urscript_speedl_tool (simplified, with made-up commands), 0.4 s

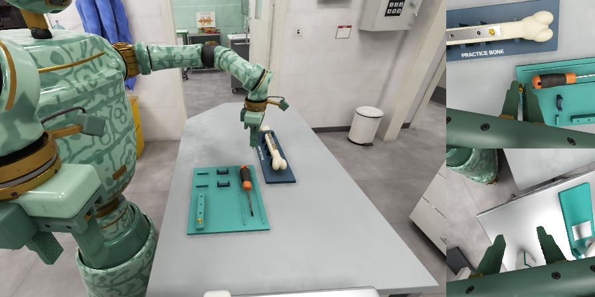R -187 244 153, 0 100 0, 100 0 -9, 51. L 91 390 637, -1 100 0, -30 -1 -95, 8. Base. Camera 1345, -2 54 84, 100 3 0

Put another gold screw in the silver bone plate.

right: speedl(in_tool([0.000, 0.000, 0.000, 0.00, 0.00, 0.00]), a=5)
right: rq_move(138)
left: speedl(in_tool([0.084, -0.219, -0.011, 0.00, 0.00, -0.58]), a=5)
left: rq_move(241)
set_base([0.000, 0.000, 0.000])
